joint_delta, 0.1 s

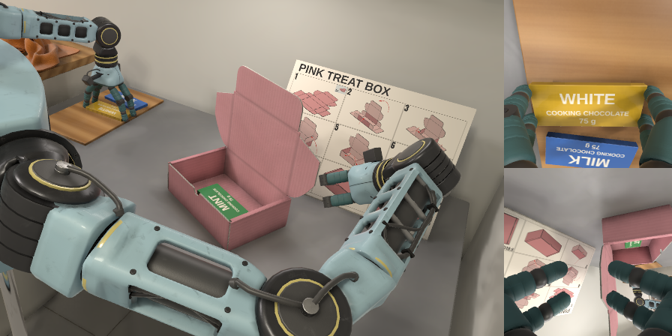R joints 68 56 -57 81 114 -74 -146, 572 -218 170, 19 71 -68, -96 27 0, 37, tips 19 -26 111, 19 26 111, -19 27 111, -19 -26 110. L joints 63 85 -74 85 89 -79 -60, 422 535 19, 0 0 -100, -50 87 0, 112, tips 19 68 129, 19 -69 130, -19 -69 129, -19 68 130. Torso joints 586. Base. Camera -2 -638 633, 54 65 -54, 81 -58 11

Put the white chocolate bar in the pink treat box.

R500500500500500500500499t500500500i500500500m500500500r500499500 L505503504503501491500494t500483505i500526507m500526507r500474507 B500500500
